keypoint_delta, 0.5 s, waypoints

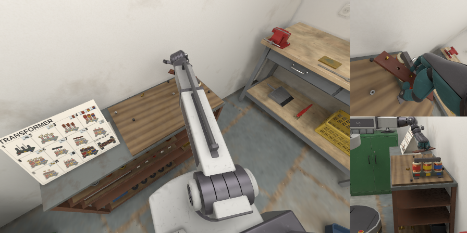R 49 661 787, 0 100 0, 41 0 91, 14, tips 17 24 104, 17 72 105, 7 33 70, -7 29 64, -17 31 56. Base. Camera 837, 0 82 57, 100 0 0

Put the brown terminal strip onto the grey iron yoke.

R572485560497500522502500483t501508497i501491497m500500500r500500499l500499501 B500500500
